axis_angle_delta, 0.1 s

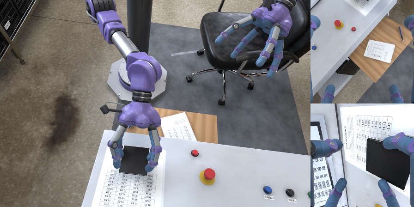R 827 -451 332, 69 -48 -55, 9 80 -59, 111, tips 0 -63 179, 67 -1 179, -1 67 179, -63 0 179. L 727 22 467, 28 -69 -67, -74 -60 30, 195, tips 0 110 179, 110 0 179, 0 -110 179, -110 0 179. Camera 976 -526 999, -38 30 -87, 49 87 8

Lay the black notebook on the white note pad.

right position: -2.6 2.9 -0.5; rotation: 0.10 0.19 0.98 5.6; gripper: 9.6; thumb: 0.0 0.0 0.0; index: -1.2 0.7 -0.2; middle: 0.7 -1.2 -0.2; ring: 0.0 0.0 0.0
left position: 0.0 0.0 0.0
